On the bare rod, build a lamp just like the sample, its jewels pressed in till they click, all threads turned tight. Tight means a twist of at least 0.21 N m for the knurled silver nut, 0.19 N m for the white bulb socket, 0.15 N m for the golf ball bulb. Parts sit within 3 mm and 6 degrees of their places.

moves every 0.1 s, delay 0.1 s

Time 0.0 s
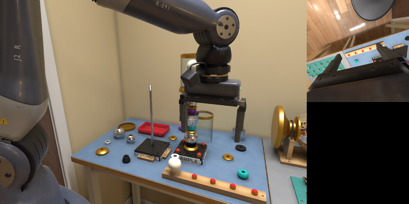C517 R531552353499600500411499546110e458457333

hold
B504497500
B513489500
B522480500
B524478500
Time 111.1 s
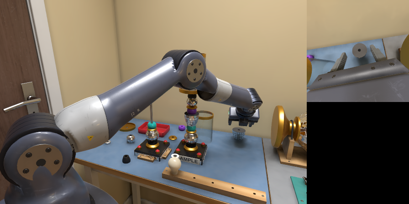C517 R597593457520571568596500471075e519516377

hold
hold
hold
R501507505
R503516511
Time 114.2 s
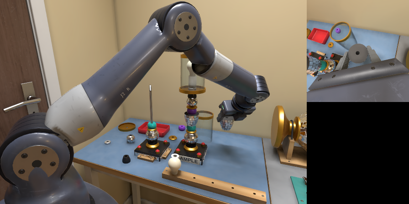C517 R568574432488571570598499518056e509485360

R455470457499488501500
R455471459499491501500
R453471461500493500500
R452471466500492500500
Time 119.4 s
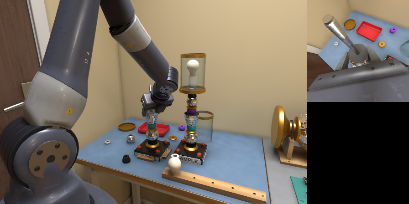C517 R495570439473571565592500538056e473463361

hold
hold
hold
R500499500
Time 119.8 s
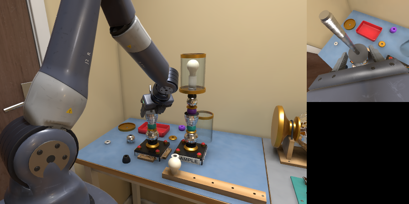C517 R495570439473571565592500538069e473463361

hold
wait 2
R501491490499498500500
R502482481497494499500
R499474472493487496500
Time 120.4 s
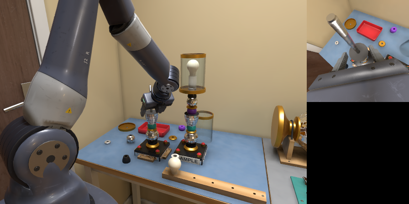C517 R495566435471572563591500542069e472461358

R495471467490480493500
R491470466487472490500
R490473469486466488488
R491476476488463486500
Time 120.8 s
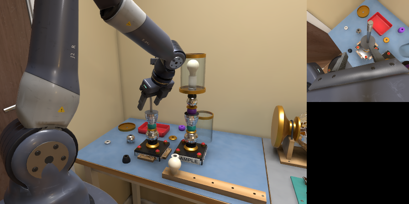C517 R492554422462586535567499574063e464457350

R494480483490460486500
R496485492493459486500
R498489499496459487500
R500492505499458488500
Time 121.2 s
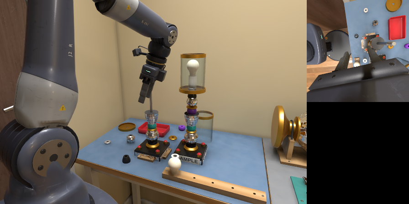C517 R490547417470595504513500599057e461457352

R502495510500457489500
R503498515502457491500
R504500518502457493500
R504503520503458495500
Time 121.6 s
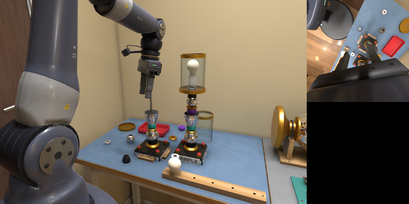C517 R491546424486599492449500586057e460459359

R504506523503458497500
R505509525501458498500
R506511527500458499500
R507514528499458501500
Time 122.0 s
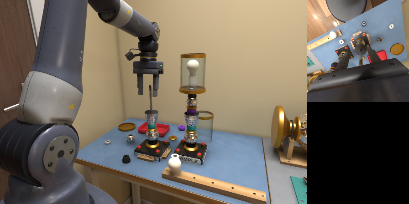C517 R493549433495599488411501546057e462462366

R508516529497458501500
R509519530495459500500
R512521531494459499500
R515523532493460497500
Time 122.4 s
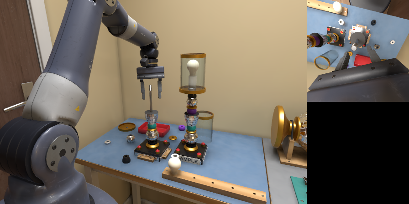C517 R498558448504598481403500477057e466473384

R517525533492461495500
R520528534491462494500
R523529534490463492500
R526531535491465489500
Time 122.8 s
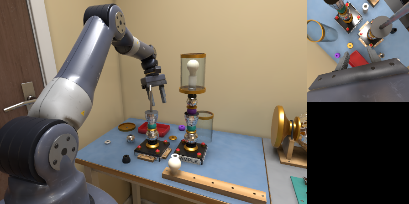C517 R505568461521595476426499432057e467484397

R528532536493466487500
R530533535494468485500
R531534535495469484500
R531535534497471484500
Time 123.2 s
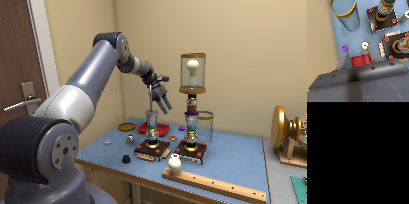C517 R519585479553583485473499404057e467506411

R529533532499475485500
R523528524500481488500
R517523516501487491500
R511514508501493495500
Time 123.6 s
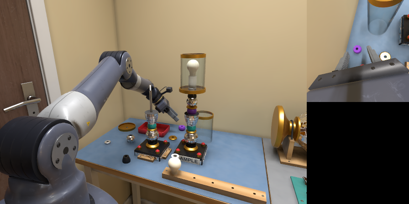C517 R529597489568573500501499400057e468516415

R506508503
R502503500501499499500
hold
R500498499
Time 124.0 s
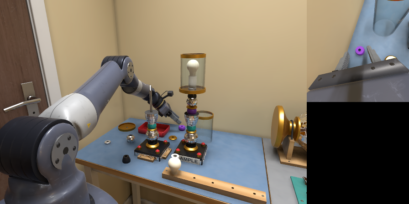C517 R531601490571571504506500400057e469520416

hold
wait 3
R500498499
hold
hold
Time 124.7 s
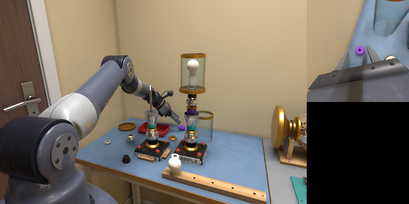C517 R531600490571571504505500400057e469519416

hold
R506508498
R511518498
R513523498
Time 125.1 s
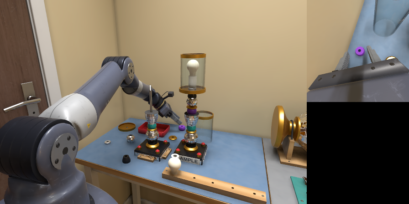C517 R533603490571571504505500400057e470520416

R510522499
R506516499
R503509499
R501504499
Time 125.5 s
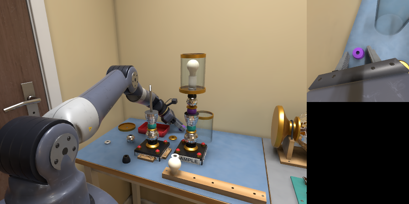C517 R536612490571571504505500400057e473529417

hold
hold
R500499499500500500475
hold
hold
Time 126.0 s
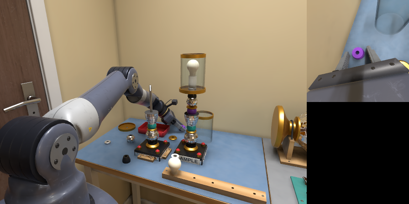C517 R536612490571571504505500400046e473529417

hold
hold
hold
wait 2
R498487497500501500500
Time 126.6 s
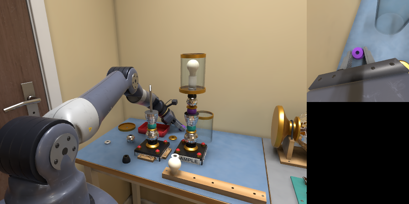C517 R536612490571571504505500400037e473529417

R495475494500502500500
R488463487501505500500
R480457479500508500500
R473453473500510500500
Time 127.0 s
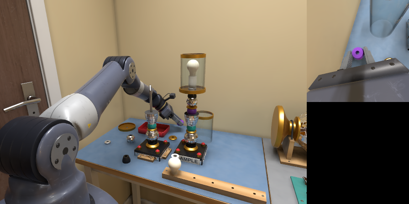C517 R533601486571570500500501400037e471520416

R469453469500511501500
R467453467500512501500
R467453466499512500500
R467453466499511500500
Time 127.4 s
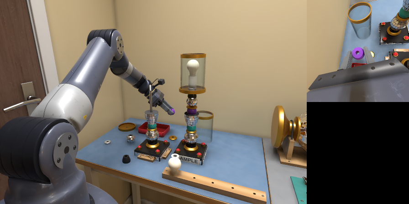C517 R517578472570570488482500402037e461495406

R467453467500511500500
R466453467500510500500
R466453466500510501500
R467453466500510501500
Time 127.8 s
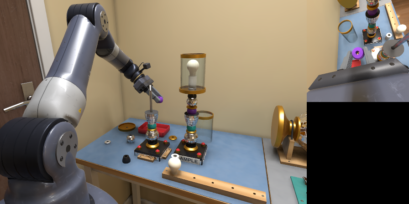C517 R502558458567571478468501405037e453479395

R467452466499509500500
R470455468499508500500
R475461472500508501500
R485473479
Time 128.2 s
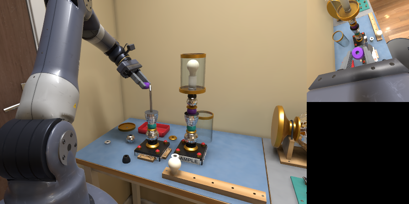C517 R489538445564571470457500410037e448469383

R495484486499503500500
R500492492
R502496497500501500500
hold
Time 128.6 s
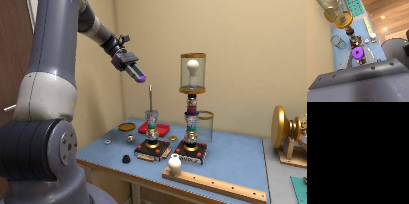C517 R488534441563571468454500411037e447467380

hold
hold
R508500495
R516501490
R519500488
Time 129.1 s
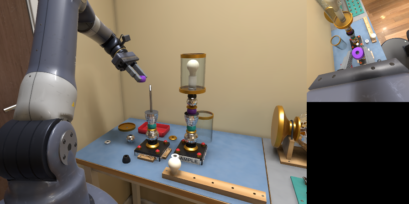C517 R490534440563571468454500411037e449466378

R517500490
R512501493
R507502495
R503501497
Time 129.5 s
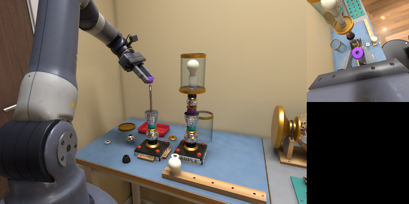C517 R496535437563571468454500411037e450465376

R501501499
R501504499
R501505499
R500503499
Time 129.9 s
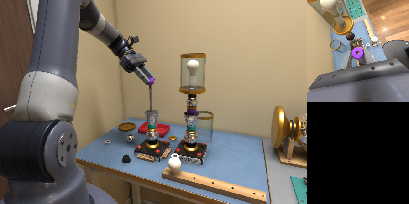C517 R497536437563571468454500411037e451465376

R500501499
hold
hold
R500512499
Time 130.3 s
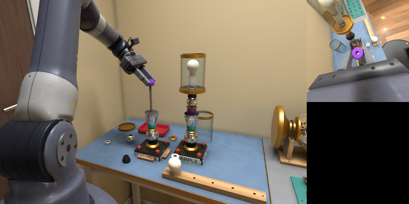C517 R497537436563571468454500411037e451465377

R500527499
R500538499
R500542499
R500539499
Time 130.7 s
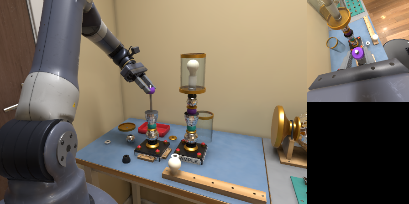C517 R497550436563570467454500411037e451469382

R500534500
R500525500
R500517499
R500508499
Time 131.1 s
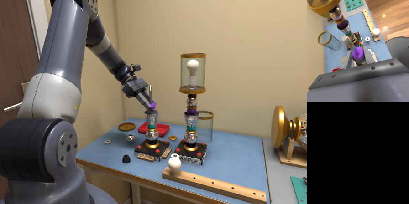C517 R497563436563571467454500411037e452473387

R500503499500500500513
hold
R500499499
hold
